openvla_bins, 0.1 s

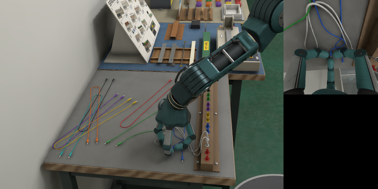R 86 163 992, -1 94 35, 65 27 -71, 13, tips 0 -15 136, 13 8 136, -13 8 137. Base. Camera 677, -6 -84 -54

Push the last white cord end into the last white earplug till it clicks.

128 128 128 128 128 128 9 128 128 128 128 128 128 128 128 128 128 128 128
